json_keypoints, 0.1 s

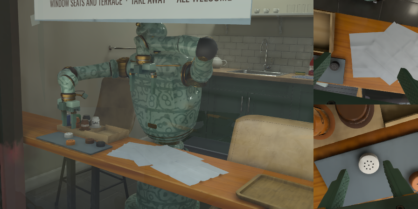R 554 -194 65, -1 0 -100, 0 100 0, 56. L 394 120 254, 0 0 -100, 0 100 0, 110. Base. Camera 1525 1072 474, -78 -60 -19, -61 79 4
{"right": {"points": [555.5, -193.6, 185.5, 553.8, -232.3, 65.6, 553.7, -156.0, 65.3]}, "left": {"points": [394.2, 119.9, 374.3, 394.1, 185.0, 254.3, 394.1, 55.0, 254.2]}, "base": [0.0, 0.0, 0.000]}

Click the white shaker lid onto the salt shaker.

{"right": {"points": [560.9, -189.7, 171.8, 560.2, -228.2, 51.9, 560.1, -151.9, 51.7]}, "left": {"points": [394.2, 119.8, 374.2, 394.1, 184.8, 254.2, 394.1, 54.8, 254.2]}, "base": [0.2, 0.2, 0.000]}
